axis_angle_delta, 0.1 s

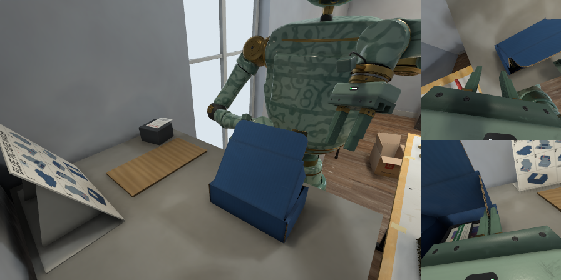R 467 -107 106, 99 -1 -13, -1 -100 -1, 2. L 453 161 250, 46 -10 -88, -60 -76 -23, 40. Base. Camera 915 194 474, -67 -57 -48, -62 78 -5

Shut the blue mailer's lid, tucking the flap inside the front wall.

right position: 0.0 0.0 0.0; rotation: 0.90 0.43 -0.09 0.2; gripper: 0.0
left position: 0.6 -0.8 1.7; rotation: 0.44 0.34 -0.83 9.0; gripper: 4.5
base: 0.0 0.0 0.0
